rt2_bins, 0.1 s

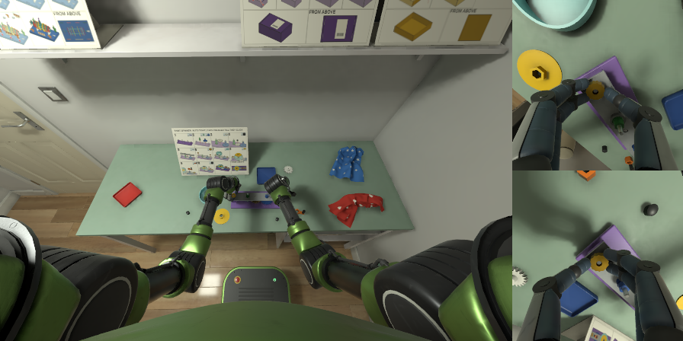R 533 -125 874, 0 0 -100, -80 60 0, 19, tips 0 -18 145, 12 17 147, -12 19 147. L 534 122 873, 0 0 -100, 80 -59 0, 19, tips 0 17 145, 12 -20 146, -12 -18 147. Base. Head 0 57. Camera 102 0 1796, 54 0 -84, 0 -100 0

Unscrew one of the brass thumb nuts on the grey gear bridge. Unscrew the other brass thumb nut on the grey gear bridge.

0 128 128 128 128 128 128 208 128 127 128 128 130 128 128 130 128 128 128 128 128 128 128 209 128 129 128 128 126 128 128 127 128 128 128 128 128 128
